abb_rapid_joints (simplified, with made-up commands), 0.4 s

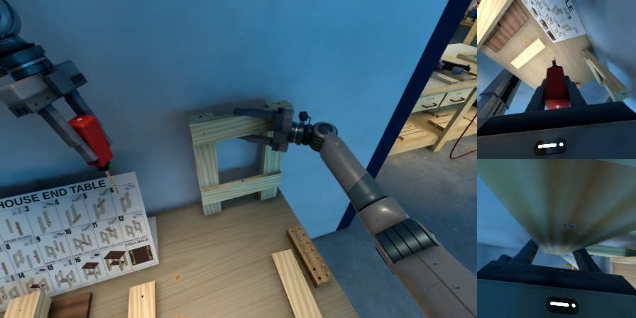R joints 55 7 -41 61 -62 54 16, 762 144 422, 10 99 0, 1 0 -100, 77. L joints 108 76 -85 113 117 -97 -48, 471 394 508, 0 -31 -95, 100 0 0, 42. Torso joints 804. Base. Head 11 40. Camera 142 20 818, 74 15 -65, 19 -98 0
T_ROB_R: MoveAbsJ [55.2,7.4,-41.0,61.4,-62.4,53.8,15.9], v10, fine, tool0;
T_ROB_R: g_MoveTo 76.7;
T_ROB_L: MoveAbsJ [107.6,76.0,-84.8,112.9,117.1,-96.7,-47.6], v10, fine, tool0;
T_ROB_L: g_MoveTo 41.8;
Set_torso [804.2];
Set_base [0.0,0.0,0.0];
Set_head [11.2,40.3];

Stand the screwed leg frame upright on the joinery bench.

T_ROB_R: MoveAbsJ [55.0,6.9,-40.6,60.5,-61.9,54.3,14.3], v10, fine, tool0;
T_ROB_R: g_MoveTo 66.7;
T_ROB_L: MoveAbsJ [107.7,76.0,-84.8,112.9,117.1,-96.7,-47.6], v10, fine, tool0;
T_ROB_L: g_MoveTo 31.6;
Set_base [0.1,0.0,0.0];
Set_head [11.2,40.5];
